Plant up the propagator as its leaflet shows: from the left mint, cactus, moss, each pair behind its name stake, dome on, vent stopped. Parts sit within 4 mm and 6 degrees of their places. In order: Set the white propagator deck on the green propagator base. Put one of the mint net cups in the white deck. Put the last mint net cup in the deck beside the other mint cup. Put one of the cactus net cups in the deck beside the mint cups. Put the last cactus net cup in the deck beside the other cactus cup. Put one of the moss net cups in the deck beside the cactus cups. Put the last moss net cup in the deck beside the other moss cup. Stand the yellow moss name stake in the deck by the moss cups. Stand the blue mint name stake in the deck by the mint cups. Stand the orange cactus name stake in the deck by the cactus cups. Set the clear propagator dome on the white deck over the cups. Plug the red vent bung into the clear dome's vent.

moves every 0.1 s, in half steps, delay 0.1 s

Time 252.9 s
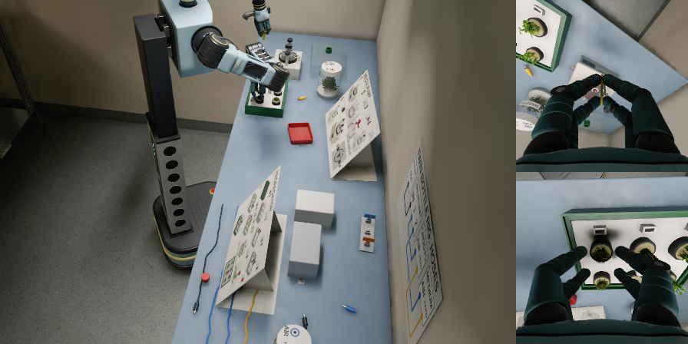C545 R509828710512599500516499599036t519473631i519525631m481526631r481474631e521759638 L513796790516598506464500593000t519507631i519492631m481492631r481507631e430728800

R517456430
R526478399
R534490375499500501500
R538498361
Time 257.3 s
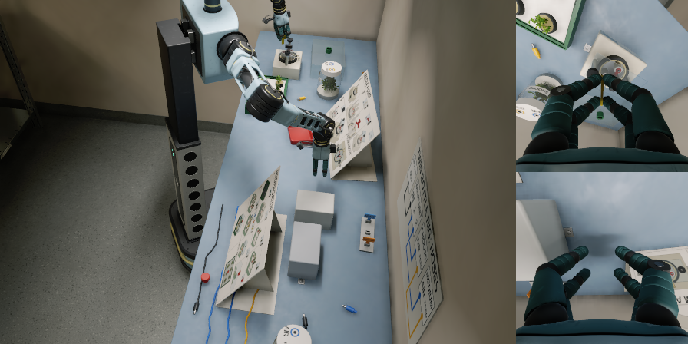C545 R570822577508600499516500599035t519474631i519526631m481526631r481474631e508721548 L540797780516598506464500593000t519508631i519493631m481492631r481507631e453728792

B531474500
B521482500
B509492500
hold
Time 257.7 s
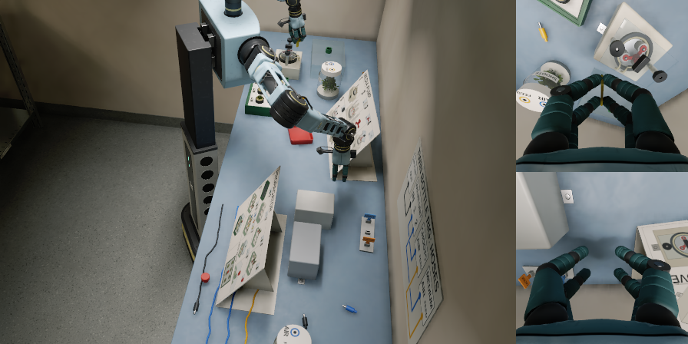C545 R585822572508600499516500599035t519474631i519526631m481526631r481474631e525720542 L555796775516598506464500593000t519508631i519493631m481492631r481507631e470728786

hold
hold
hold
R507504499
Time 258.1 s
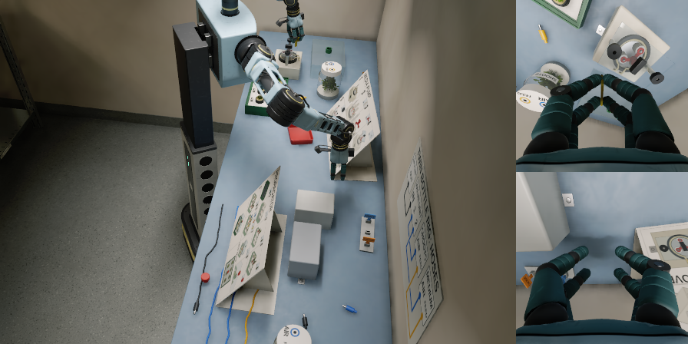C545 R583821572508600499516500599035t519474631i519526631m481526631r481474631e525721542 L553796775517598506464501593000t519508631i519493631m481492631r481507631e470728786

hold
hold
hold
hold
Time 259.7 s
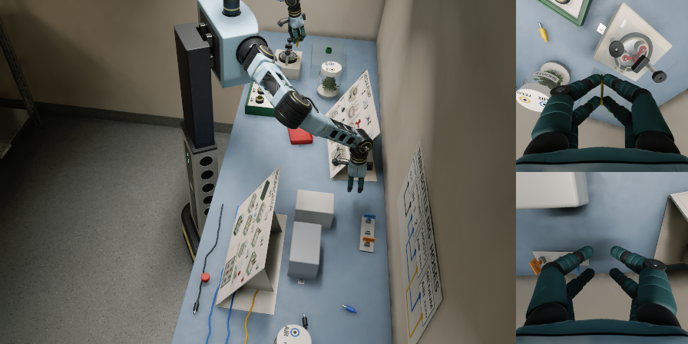C545 R598821554507600499518500598022t519481631i519519630m481519631r481481630e530723543 L554796775517598506464500593000t519508631i519493631m481492631r481507631e471728786

R568504406500504497500i500501501 Li500507497
R555516424497504497500
R536530448t500499500m500501500r500499500
R521538470
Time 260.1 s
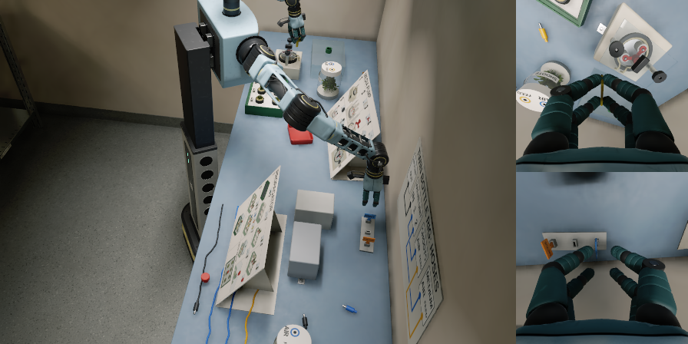C545 R609823539508600499520499598023t519480631i519520631m481520631r481480631e537728547 L554796775517598506464500593000t519508631i519493631m481492631r481507631e471728786

R509530486
hold
hold
R497500500
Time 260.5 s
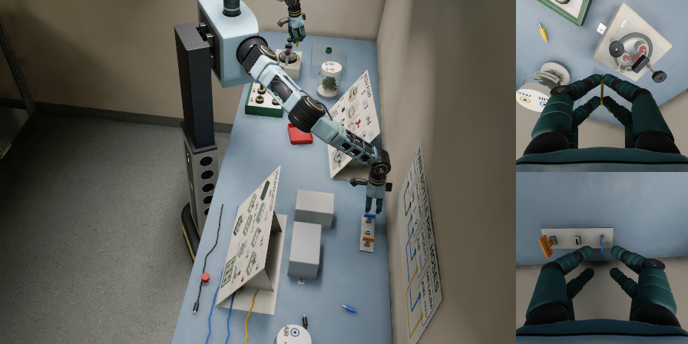C545 R611827536508600498521500598024t519480631i519520631m481520631r481480631e542732550 L554796775516598506464500593000t519508631i519493631m481492631r481507631e470728786

hold
hold
R499512501
R499528501
R497548503
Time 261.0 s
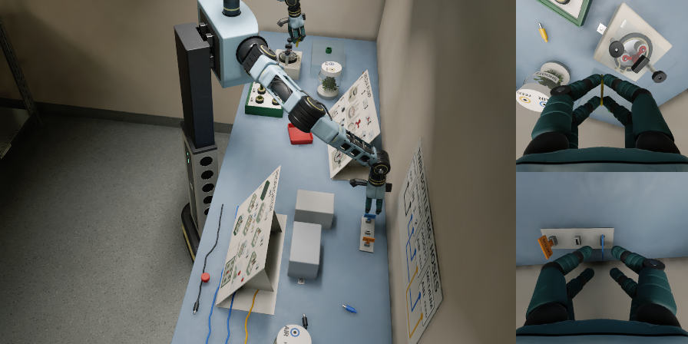C545 R611828536509600498521500598024t519480631i519520631m481520631r481480631e542733550 L554796775517598506464500593000t519508631i519493631m481492631r481507631e471728786

R497558503
R497556503501498499500
R496546501
R497528500
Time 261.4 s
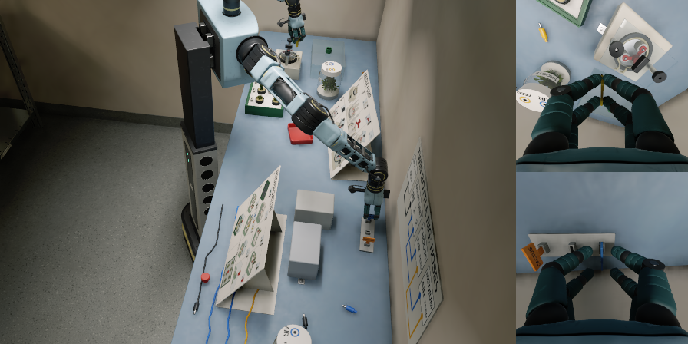C545 R611837537509600499520500598024t519480631i519520631m481520631r481480631e545738553 L554796775516598506464500593000t519508631i519493631m481492631r481507631e471728786

R497512500500500500500
hold
hold
hold
R499500501t500505500i500495500m500495500r500505500 L496502484500508500500
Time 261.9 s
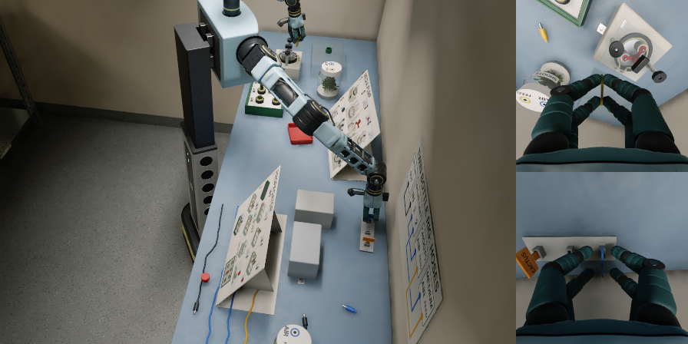C545 R611840536509600499520499598024t519480631i519520631m481520631r481480631e546740555 L554796775517598506464500593000t519508631i519493631m481492631r481507631e470728786

L497504467500518500500
Rt500505500i500495500m500495500 L496506443500532500500
Rt500505500i500495500m500495500r500505500 L497510426500540500500
R497496500t500505500i500495500m500495500r500505500 L496510416500546500500
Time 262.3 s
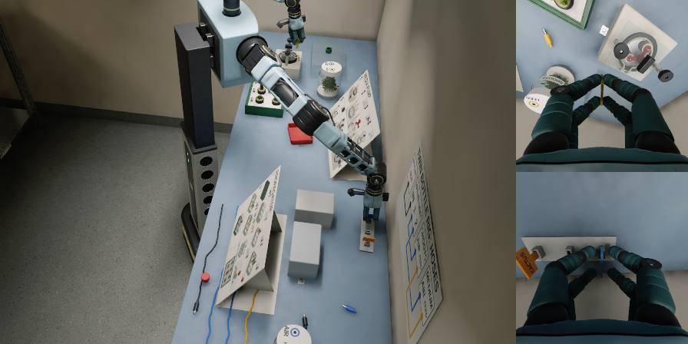C545 R611840537509600499520500598015t519485631i519516631m481515631r481484631e546741555 L554797771517598505472500596000t519508631i519493631m481492631r481507631e471728785

Rt500505500i500495500m500495500r500505500 L496512411500548500500
Rt500505500i500495500m500495500r500505500 L496512411500550500500
Rt500505500i500495500m500495500r500505500 L495512409499550499500
Rt500505500i500495500m500495500r500505500 L495512409497550500500
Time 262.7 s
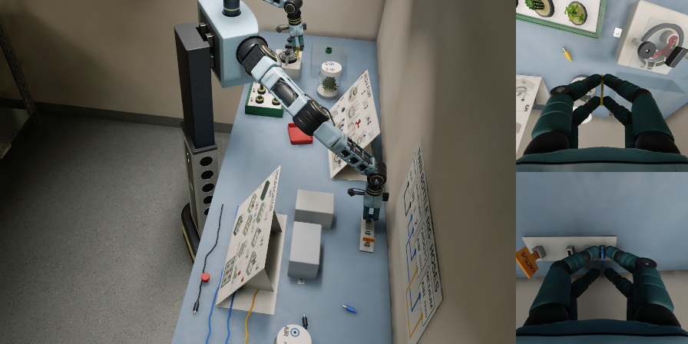C545 R611840536509600499520500598004t519490631i519511631m481510631r481489631e546741555 L554799757518598501497500600000t519508631i519493631m481492631r481507631e474730785

Rt500501500i500499500m500495500r500505500 L495512409497550500500
Rt500503498i500495498m500495498r500504498 L496510411500550500500e544502489
Rt500505497i500492496m500493496r500506496 L496510411500550500500e547504486
L496510411500550500500
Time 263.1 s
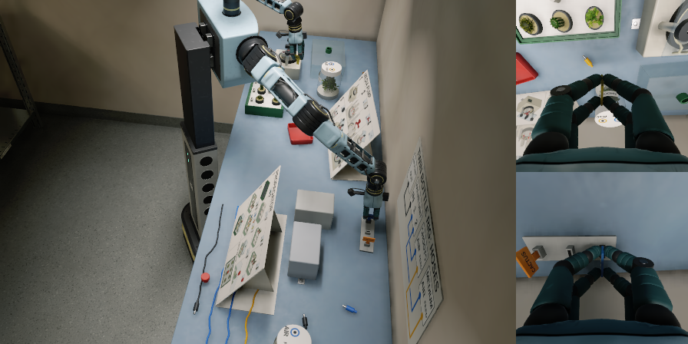C545 R611840536509600499520500598001t519492632i519509632m481508632r481492632e546740555 L553801742517598495525500597000t519508631i519493631m481492631r481507631e480731783

R497496503t500504498m500494497r500506497 L496512411500550500500
R497482503 L495512409499550499500
R496464501 L495512409499550499500
R496440501 L495512409497550500500
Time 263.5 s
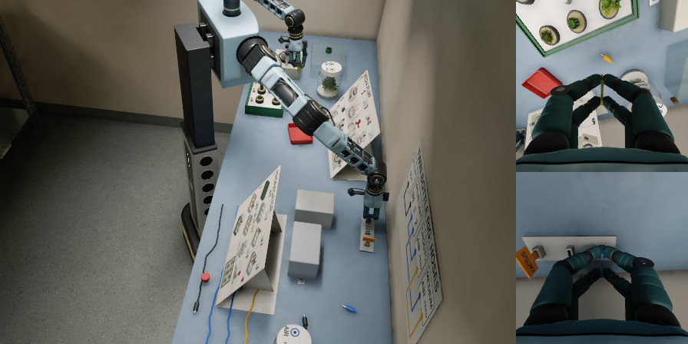C545 R611839537509600499520500598000t519493631i519508631m481507631r481492631e546740555 L553803727515599491551500586000t519508631i519493631m481492631r481507631e488733781

R496420501 L496510411500550500500
R497396503 L496510411500550500500
R494384505 L496510411500550500500e562510458
R487390518500502500500 L496512411499550499500t500496498i500506497r500494497e561506457
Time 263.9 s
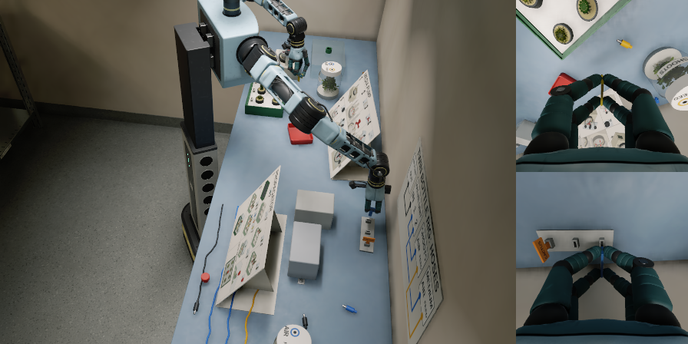C545 R611828537509600498520500598000t519493631i519508631m481507631r481492631e542733550 L553805712512599488573500569000t519508631i519493631m481492631r481507631e497735776

R476410536500504500500 L496512411499550499500e560510453
R459442565500508500500 L496512411499550499500e558512448
R446466589500510500500 L496510411500548500500
R434484608501512501500 L496510411500548500500
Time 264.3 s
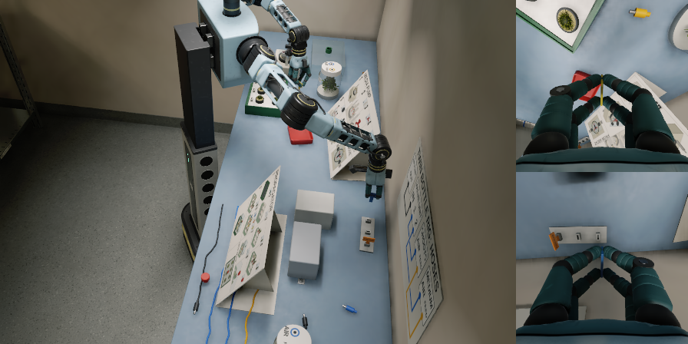C545 R608813541509600498522500598000t519493631i519508631m481507631r481492631e534725545 L553807698508599485589500546000t519508631i519492631m481492631r481507631e506737768

R428494619501512501500e464484485 L496510411500550500500
R425498622501512501500e472492488 L495510409499550499500
R425500625503514500500 L495510409499550499500
R425500625503514500500 L496510411499548499500
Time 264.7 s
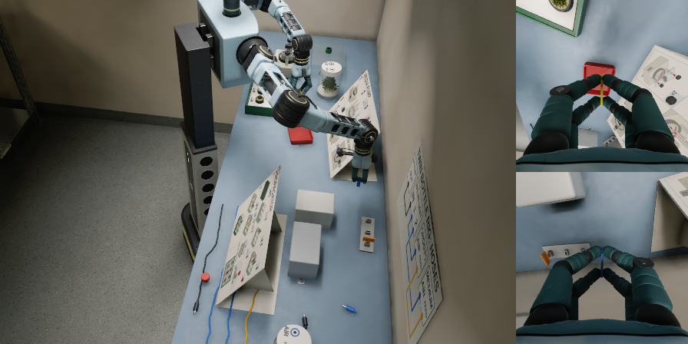C545 R598811559509600497528501596000t519493631i519508631m481507631r481492631e527721542 L553809683503599484598500519000t519507631i519492631m481492631r481507631e515739758

R423500623501514501500 L496510414499548499500
R426500620501512501500 L497508426499540499500
R429500615501512501500 L495506442499532499500
R441500596501510501500 L497504465
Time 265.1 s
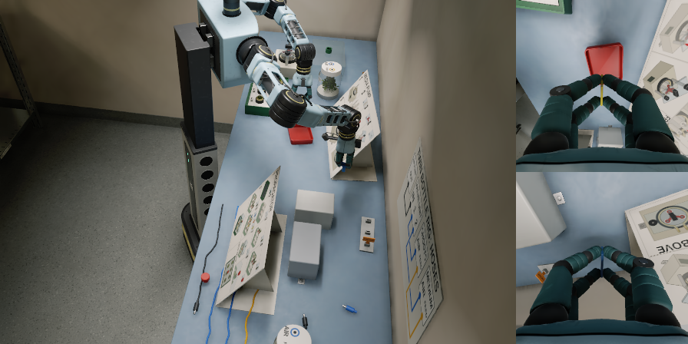C545 R587811578509600496536500593000t519493631i519508631m481507631r481492631e526721542 L552811669499599483600500493000t519507631i519492631m481492631r481507631e522741747

R454498573503508500500
R470498544 L497500494500504500500
R484498523
hold
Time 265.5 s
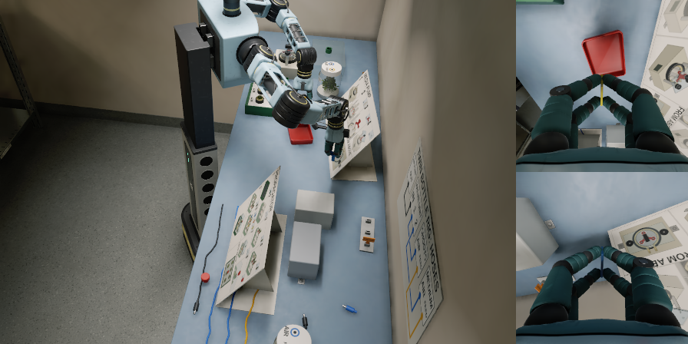C545 R579811591509600496540500592000t519493631i519508631m481507631r481492631e528722543 L552811664497598483599500485000t519507631i519492631m481492631r481507631e524742743

R496500504501500501500
hold
hold
hold
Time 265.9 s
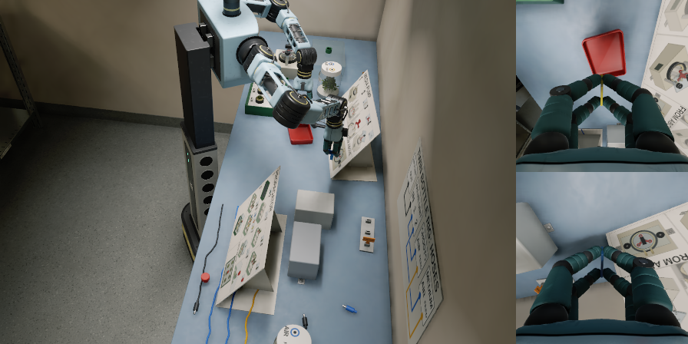C545 R578812592508600497540499592000t519493631i519508631m481507631r481492631e528722543 L552811664497599483599500484000t519507631i519492631m481492631r481507631e524742742

hold
L497500503
R497498500
hold
L497498503
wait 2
B499503500
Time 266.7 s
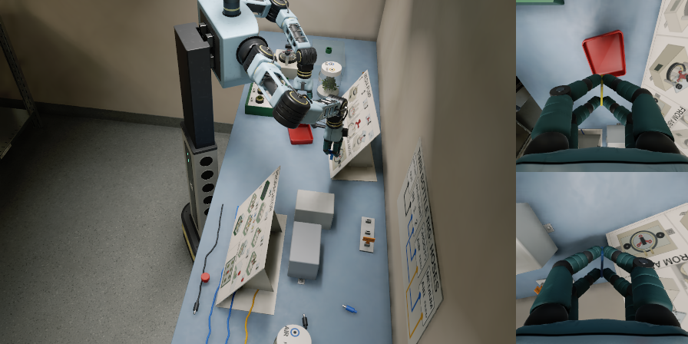C545 R578812592508600497540499592000t519493631i519508631m481507631r481492631e528722543 L552811664497599483599500484000t519507631i519492631m481492631r481507631e524742743

B495510500
B489520500
B484531500
B480540500
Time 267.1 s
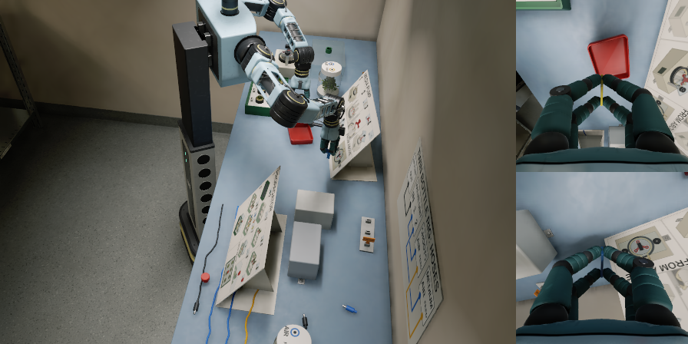C545 R574812596508600497540499591000t519493631i519508631m481507631r481492631e525722546 L548812668497599483599501484000t519507631i519492631m481492631r481507631e520741746

B476548499
B473553499
B472556499
B472556500
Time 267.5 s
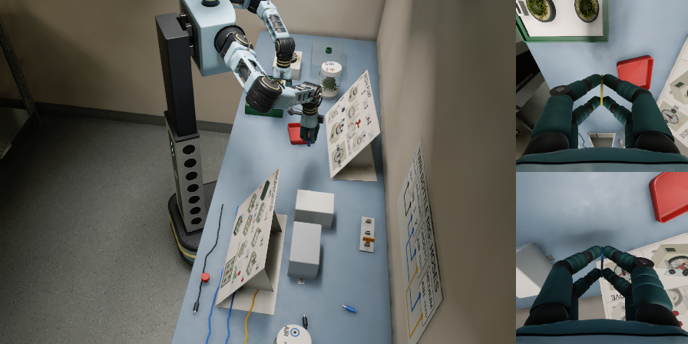C545 R555811613508600497540500591000t519493631i519508631m481507631r481492631e508722561 L529811685497599483599500484000t519507631i519492631m481492631r481507631e503741761

B472555500
B473552500
B476547499
B480540499
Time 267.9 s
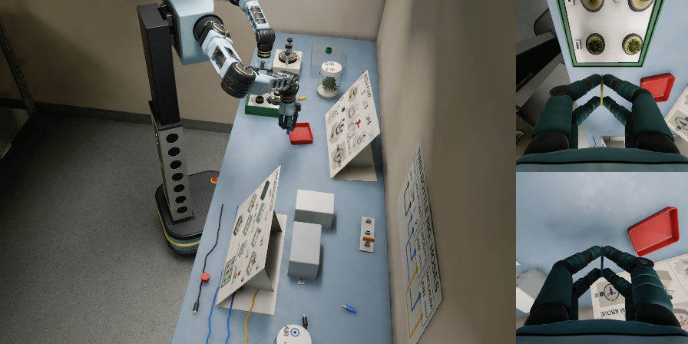C545 R535811631508600497540500591000t519493631i519508631m481507631r481492631e487722579 L509811703497599483599500484000t519507631i519492631m481492631r481507631e483742779

B485531500
B490520500
B495509500
hold
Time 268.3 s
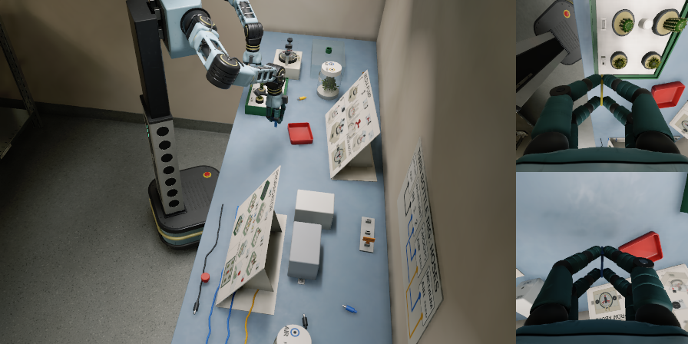C545 R525811640508600497541500591000t519493631i519508631m481507631r481492631e476722590 L499811713497598483599500484000t519507631i519492631m481492631r481507631e472742790

hold
hold
hold
hold
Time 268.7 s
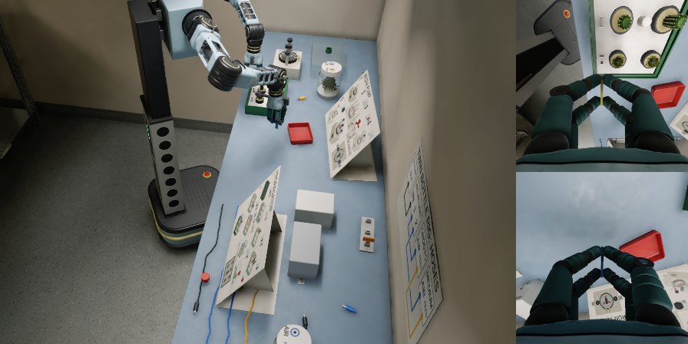C545 R526812639508600497541499591000t519493631i519508631m481507631r481492631e475722590 L500811711497599483599501484000t519507631i519492631m481492631r481507631e471742790

hold
hold
hold
hold
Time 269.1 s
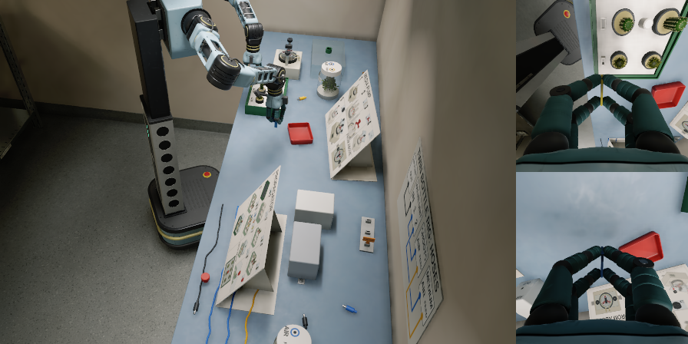C545 R525811639508600497541499591000t519493631i519508631m481507631r481492631e475722590 L499811712497599483599500484000t519507631i519492631m481492631r481507631e471742790

hold
hold
L497514503
L497530503
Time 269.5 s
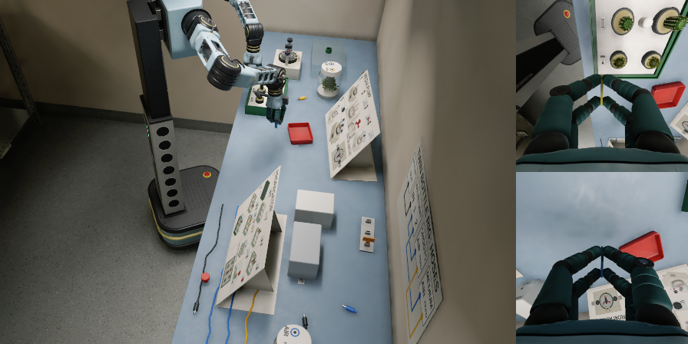C545 R525812639508600497541499591000t519493631i519508631m481507631r481492631e475722590 L499811712497599483599500484000t519507631i519492631m481492631r481507631e471742790

L498552504
L498564504499498499500
L498562504
L497552506
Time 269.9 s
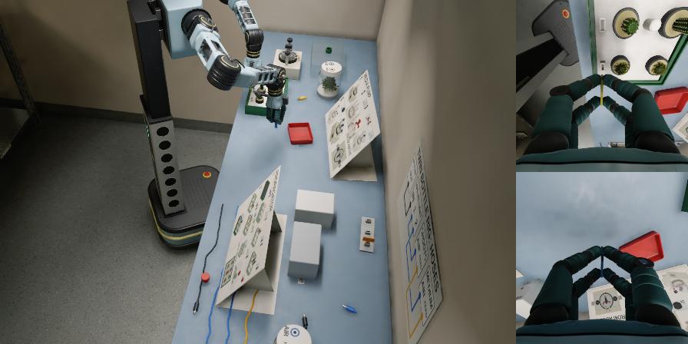C545 R525812639508600497541499591000t519493631i519508631m481507631r481492631e475722590 L500819712497598483599500484000t519507631i519492631m481492631r481507631e470745789

L497532506
hold
hold
hold
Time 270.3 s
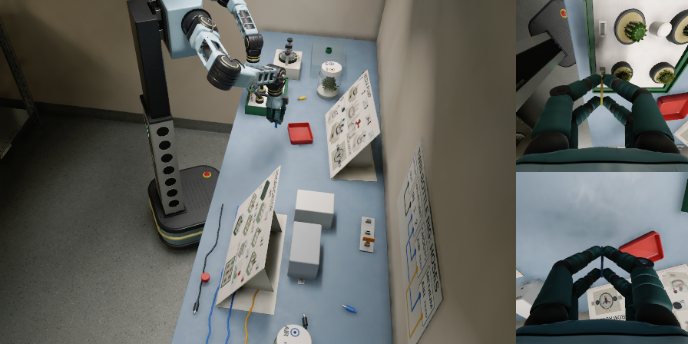C545 R525812639508600497541499591000t519493631i519508631m481507631r481492631e475722590 L499825712498598482599500485000t519507631i519492631m481492631r481507631e469748788

hold
L499508499500496500500t500496499m500506498
L499516496503494500500
L499522496
L499524499
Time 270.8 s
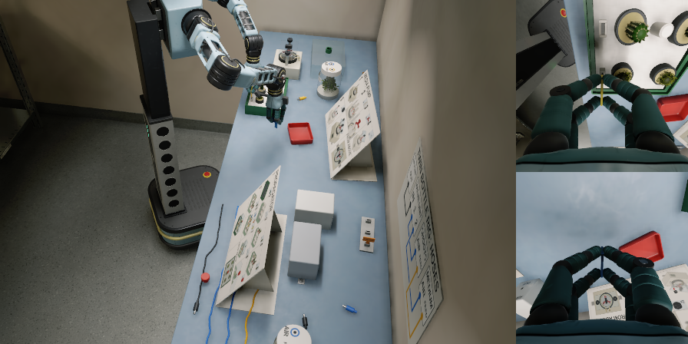C545 R525812639508600497541499591000t519493631i519508631m481507631r481492631e475722590 L500826712498598483599500486000t519507631i519492631m481492631r481507631e469749788

L497524500
L499522501
L499514501499500499500
hold
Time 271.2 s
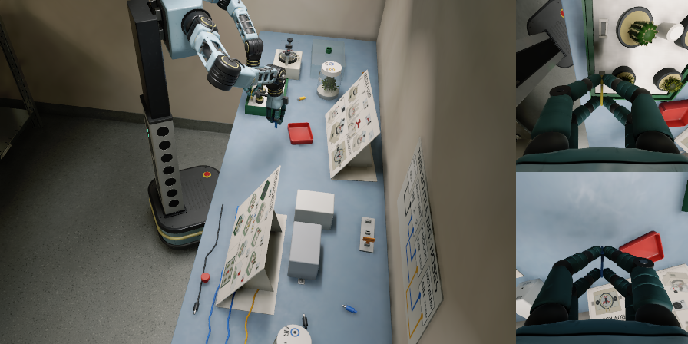C545 R525812639508600497541499591000t519493631i519508631m481507631r481492631e475722590 L500830712498599484599500487000t519507631i519492631m481492631r481507631e469751786

hold
Rt500503499m500494497
L496500501
hold
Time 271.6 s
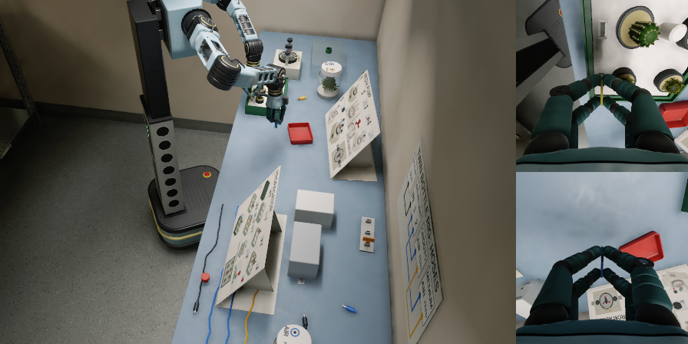C545 R525812639508600497541499591000t519493631i519508631m481507631r481492631e475722590 L500831712498599483599500487000t519507631i519492631m481492631r481507631e469751786

Lt500502500i500499500m500499500r500501500
hold
Li500499500r500501500
Lt500502500i500499500m500499500r500501500
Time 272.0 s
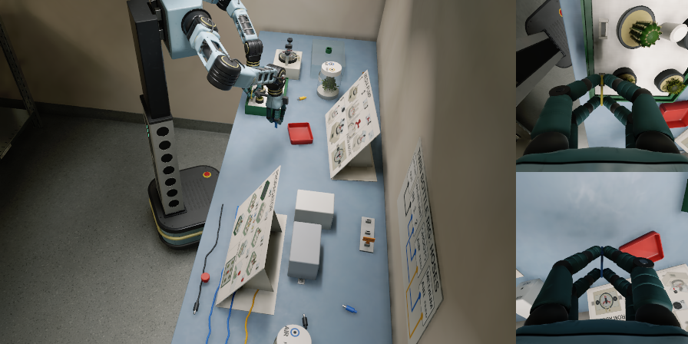C545 R525812639508600497541499591000t519493631i519508631m481507631r481492631e475722590 L500831712498599483599500487002t519509631i519491631m481491631r481509631e469751786

Lm500499500r500501500
Lt500502500i500499500r500501500
Lt500502500i500499500m500499500r500501500
Lt500503500i500499500m500499500r500501500
Li500499500m500499500r500501500
Li500498500m500499500r500501500
Lm500498500r500501500
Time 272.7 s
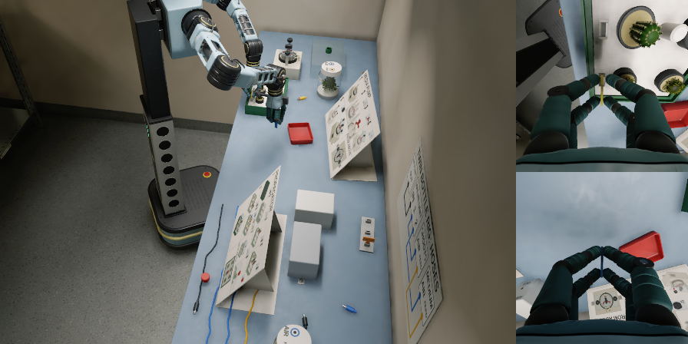C545 R525812639508600497541499591000t519493631i519508631m481507631r481492631e475722590 L500831712498599483599500487008t519513631i519489631m481489631r481510631e469751786

Li500498500r500502500
Li500498500m500498500
Lm500498500r500502500
Lr500502500
R497496503 L499496501t500504500i500496500m500495500r500505500
R497488508500502500500 L499476501i500496500m500496500
R494480520500506500500 L494456503
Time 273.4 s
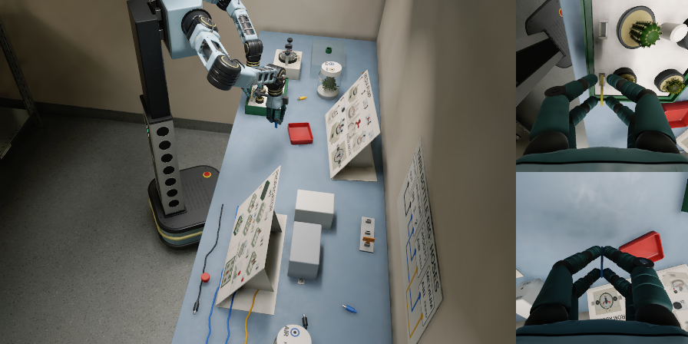C545 R525812639508600497541499591000t519493631i519508631m481507631r481492631e475722590 L500831712498599483599500487012t519514631i519486631m481486631r481514631e469751786

R489480544500514500500 L484444512
R484488570500522500500 L471446525
R478494600500532500500 L447460549e484470562
R475496622500540500500 L426478570
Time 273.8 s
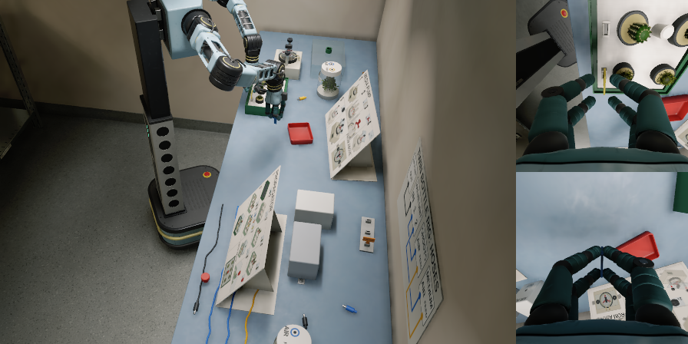C545 R524809645508600497546500589000t519493631i519508631m481507631r481492631e477723591 L498824713499599483599499487019t519518631i519483631m481483631r481517631e469748790

R473498635500544500500 L408490589
R472498639500546500500 L399494597
R470498641501546499500 L399496606501500501500
R470498641501546499500e592560601 L404498612503500503500
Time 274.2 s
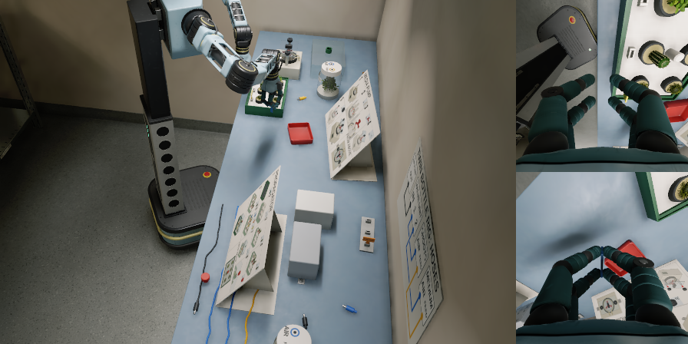C545 R521809665506600494565500576000t519493631i519508631m481507631r481492631e492732599 L486821726499599483599499487019t519518631i519483631m481483631r481517631e462744804

R470498641501546499500e586556612 L418498621506500503500
R472498639501548499500 L432500627507500502500
R472498639500548500500 L452500636510500502500
R470498641501546499500 L469500639513500499500
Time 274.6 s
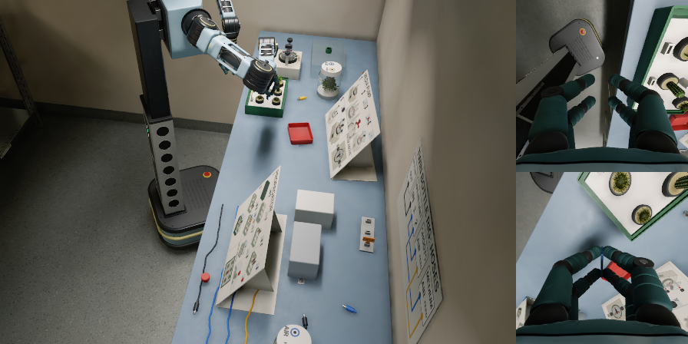C545 R516809687505600493583500557000t519493631i519508631m481507631r481492631e506742616 L472820745499599485599499488019t519518631i519483631m481483631r481517631e447740820

R470498641501546499500 L486500642514500500500
R469498639501546499500 L497500643516500499500
R470498638501546499500e517530643 L505500640516500499500
R470498638501546499500 L509502632516500499500
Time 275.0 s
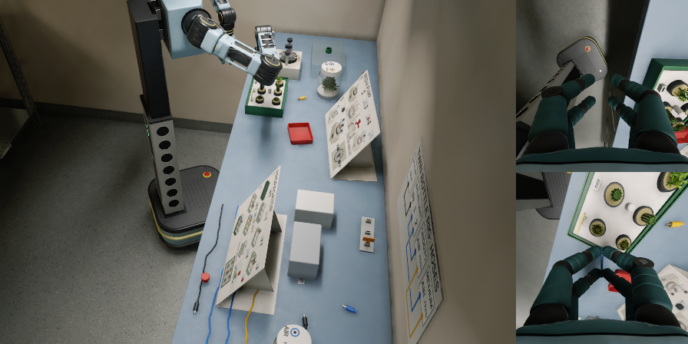C545 R512809710503600491594500533000t519493631i519508631m481507631r481492631e513750638 L469820767499600491599500488019t519518631i519483631m481483631r481517631e431734830

R472498639501546499500 L508500608514500500500
R472500636503546500500 L506500582511500500500
R475514622501542499500 L503500550
R477532604501536499500 L501500524504500499500
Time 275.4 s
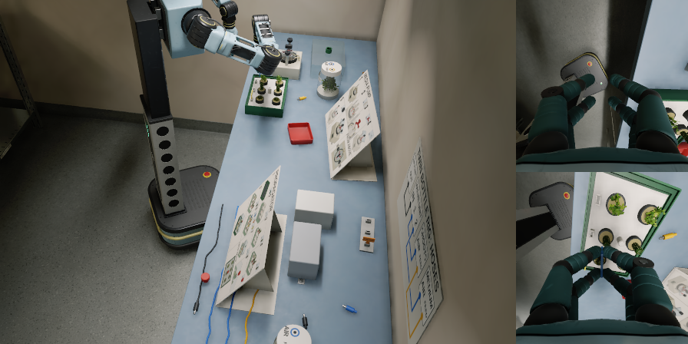C545 R508809733501600490600500508000t519493631i519508631m481507631r481492631e513754661 L471821786499600498599500488019t519518631i519483631m481483631r481517631e421731832

R484554573501526499500
R489570546503518500500
R496572523e478520526 L499498496
R498566507e486516511
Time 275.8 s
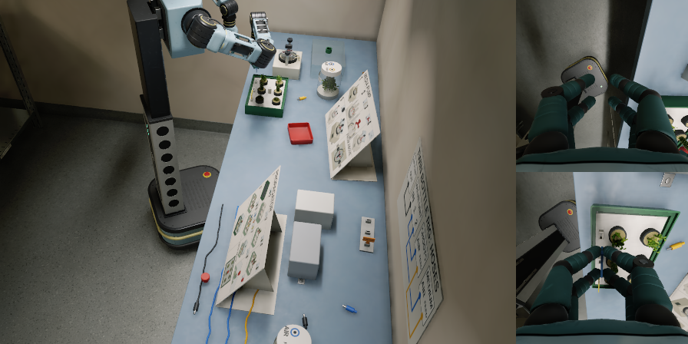C545 R505816747499599490600500491000t519493631i519508631m481507631r481492631e508757676 L471821790500600500599500488019t519518631i519483631m481483631r481517631e419730833

R500544500
hold
R500508497501500499500
hold
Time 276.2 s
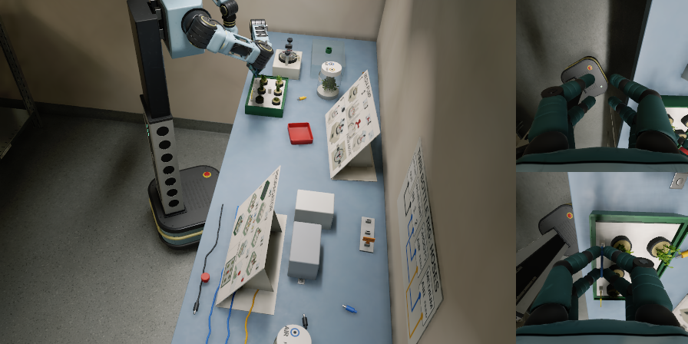C545 R505824749499600490599500489000t519493631i519508631m481507631r481492631e506759678 L471821790500600500599500488019t519518631i519483631m481483631r481517631e419730833

hold
Rt500504499m500495498
hold
hold
R499498496 L499498496
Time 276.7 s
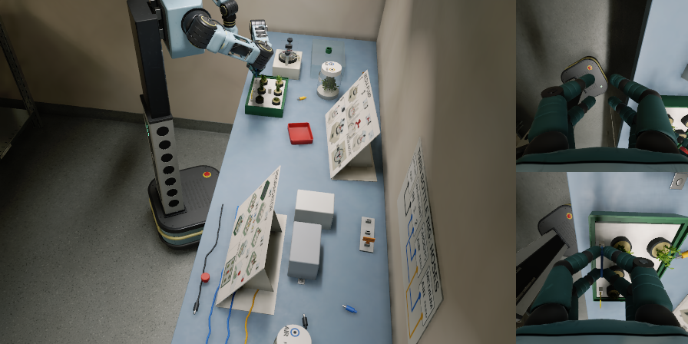C545 R505825749500600491599499489000t519493631i519508631m481507631r481492631e506759678 L471821790500600500599500488019t519518631i519483631m481483631r481517631e419730833

R500498494 L500498494
L502498493
hold
hold
hold
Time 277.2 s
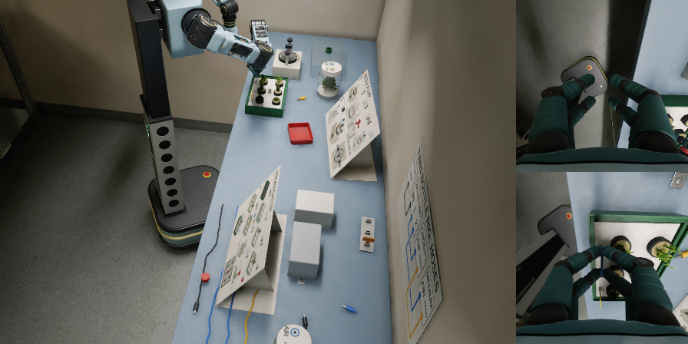C545 R505825748500600491599499489000t519493631i519508631m481507631r481492631e506759677 L471821789500600500599500488019t519518631i519483631m481483631r481517631e420731833

R499510496
R497518494
R497524494
R499524496
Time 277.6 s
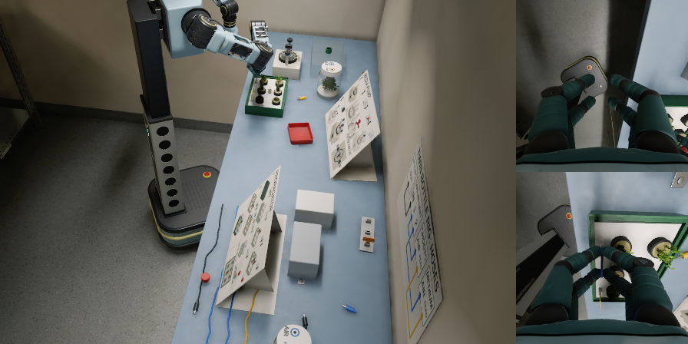C545 R505826748500600491599499489000t519493631i519508631m481507631r481492631e506760677 L472821789500600500599500488019t519518631i519483631m481483631r481517631e420731833

R499524499
R499522499
hold
hold
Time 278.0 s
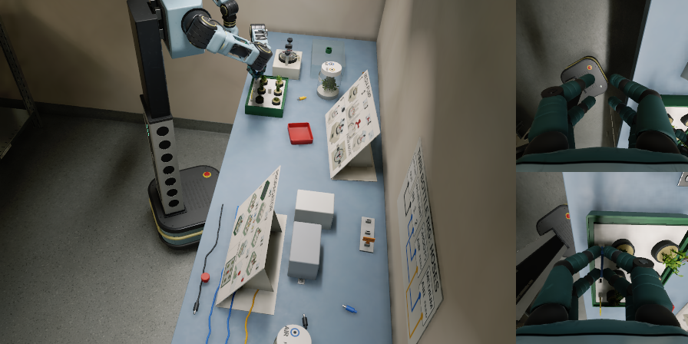C545 R505830748500600491599499489000t519493631i519508631m481507631r481492631e505761678 L472821789500600500599500488019t519518631i519483631m481483631r481517631e420731833

hold
hold
Rt500498500i500501500m500501500r500499500
hold
Ri500501500m500501500
